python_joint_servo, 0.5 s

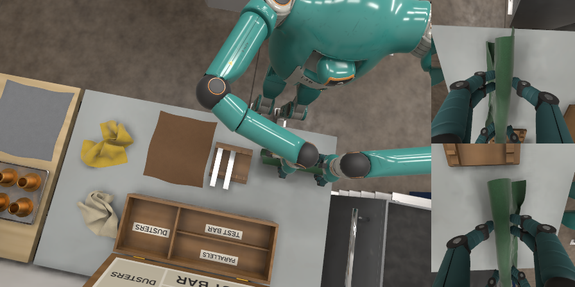R joints 99 46 -84 100 94 -79 -106, 452 -71 922, 0 0 -100, -100 0 0, 23, tips 0 -22 146, 12 18 147, -12 18 147. L joints 98 45 -81 100 -87 81 75, 453 65 923, 0 0 -100, 100 -1 0, 22, tips 0 21 146, 12 -18 147, -12 -18 147. Torso joints 470. Base. Camera 577 -295 1804, -16 -3 -99, -20 98 0
right.servo_j([1.730, 0.806, -1.459, 1.751, 1.638, -1.384, -1.842])
right.gripper.move(0.023)
right.move_thumb(0.000, -0.022, 0.146)
right.move_index(0.012, 0.018, 0.147)
right.move_middle(-0.012, 0.018, 0.147)
left.servo_j([1.709, 0.783, -1.420, 1.738, -1.527, 1.418, 1.302])
left.gripper.move(0.022)
left.move_thumb(0.000, 0.021, 0.146)
left.move_index(0.012, -0.018, 0.147)
left.move_middle(-0.012, -0.018, 0.147)
torso.move(0.470)
base.move(0.000, 0.000, 0.000)

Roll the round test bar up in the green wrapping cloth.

right.servo_j([1.790, 0.795, -1.441, 1.640, 1.707, -1.433, -1.931])
right.gripper.move(0.008)
right.move_thumb(0.000, 0.007, 0.132)
right.move_index(0.012, -0.004, 0.137)
right.move_middle(-0.012, -0.004, 0.138)
left.servo_j([1.758, 0.772, -1.389, 1.626, -1.470, 1.473, 1.213])
left.gripper.move(0.008)
left.move_thumb(0.000, -0.009, 0.131)
left.move_index(0.012, 0.005, 0.138)
left.move_middle(-0.012, 0.005, 0.137)
